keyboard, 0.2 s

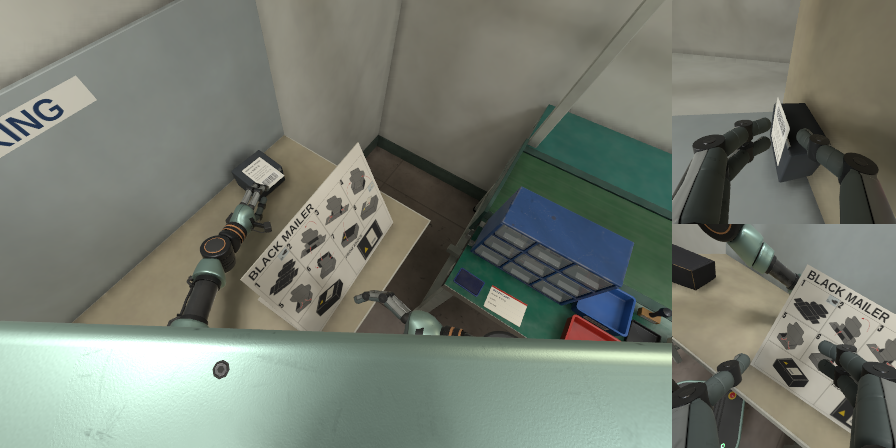R 51 574 87, -84 46 28, 9 -39 92, 75, tips 0 -46 145, 12 45 146, -12 46 147. L -215 702 467, 27 29 92, -8 96 -28, 28, tips 0 23 145, 12 -22 146, -12 -22 146. Base. Head 2 62. Camera 1593, 0 88 47, 100 0 0

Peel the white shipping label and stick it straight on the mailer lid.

L> d8 f8 w23
